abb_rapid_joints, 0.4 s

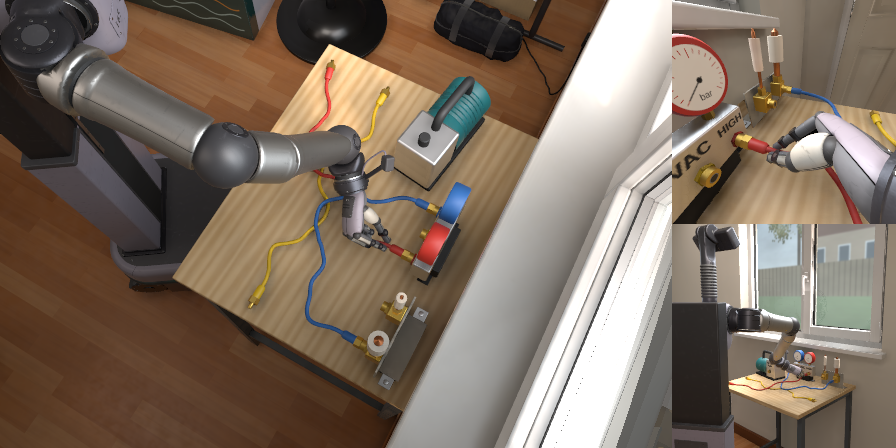R joints 83 36 47 78 48 83 28, 537 -351 59, 64 -39 -66, -57 -82 -5, 0, tips 14 31 106, 14 48 107, 6 38 53, -8 36 47. Torso joints 818. Base. Camera 441 -689 1101, 1 35 -94, 100 -9 -2
MoveAbsJ [83.1,36.5,47.3,78.1,48.3,82.9,27.9], vmax, fine, tool0;
g_MoveTo 0.0;
Set_thumb [13.6,31.1,105.6];
Set_index [14.5,48.1,106.8];
Set_middle [5.5,37.8,52.9];
Set_ring [-8.4,35.9,47.0];
Set_torso [818.1];
Set_base [0.0,0.0,0.0];

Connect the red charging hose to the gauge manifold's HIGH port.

g_MoveTo 20.1;
Set_thumb [13.0,17.6,104.0];
Set_index [12.8,61.7,104.4];
Set_middle [5.6,37.4,61.0];
Set_ring [-8.3,33.5,56.8];
Set_base [0.3,-0.1,0.0];
